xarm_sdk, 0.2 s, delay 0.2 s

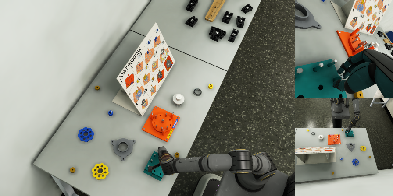R 486 119 40, 0 -1 -100, 50 -87 1, 14, tips 12 26 105, 18 52 105, 3 53 105. Base. Camera 342 688 1598, 20 -47 -86, -89 -46 4
arm.set_servo_cartesian([486.4, 118.8, 40.2, 179.6, 0.1, 30.0])
arm.set_gripper_position(147)
arm.move_thumb(12.4, 26.1, 104.8)
arm.move_index(18.4, 52.5, 104.9)
arm.move_middle(3.0, 52.8, 105.5)
base.move(0.0, 0.0, 0.0)

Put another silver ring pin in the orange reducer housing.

arm.set_servo_cartesian([486.7, 118.7, 39.1, 179.7, 0.0, 30.0])
arm.set_gripper_position(40)
arm.move_thumb(12.4, 33.1, 104.8)
arm.move_index(17.4, 48.5, 105.9)
arm.move_middle(3.0, 46.8, 105.5)
base.move(-0.1, 0.1, 0.0)
